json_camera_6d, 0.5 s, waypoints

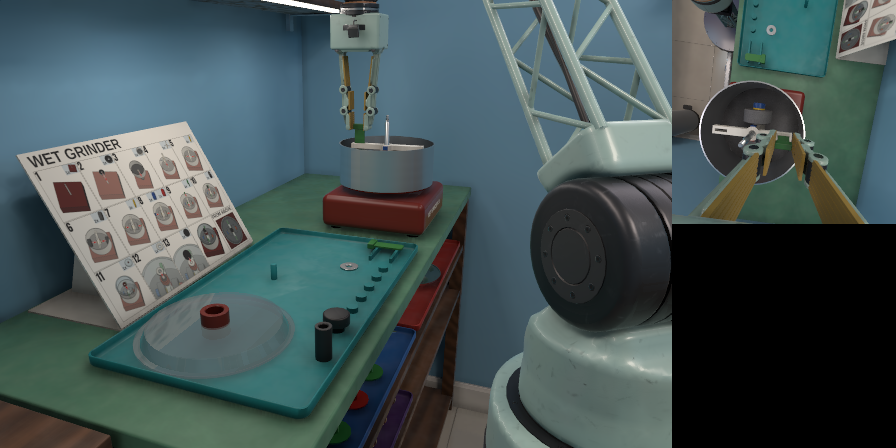R 56 -254 1289, 0 95 31, -93 -11 34, 31. Base. Camera 408, 0 -95 -31
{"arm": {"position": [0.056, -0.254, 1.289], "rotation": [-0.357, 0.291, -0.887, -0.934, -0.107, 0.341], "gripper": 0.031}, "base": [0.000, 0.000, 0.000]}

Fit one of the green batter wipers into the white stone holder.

{"arm": {"position": [0.055, -0.222, 1.297], "rotation": [-0.365, 0.290, -0.884, -0.931, -0.109, 0.349], "gripper": 0.029}, "base": [0.000, 0.000, 0.000]}
